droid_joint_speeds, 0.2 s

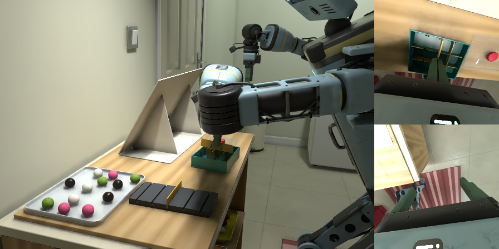R joints 148 83 -102 112 -81 104 -150, 402 -459 215, -1 -1 -100, 0 -100 1, 110. L joints 108 23 -83 111 77 -95 79, 441 50 82, 8 -1 -100, -13 -99 0, 1. Torso joints 386. Base. Camera 261 1066 423, 26 -93 -27, -96 -27 2

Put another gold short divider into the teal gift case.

[0.00, 0.00, 0.00, 0.00, 0.00, 0.00, 0.00, 0.00, -0.04, 0.02, -0.01, 0.00, -0.02, 0.05, -0.05, 1.00, 0.000, 0.000, 0.000, 0.00]
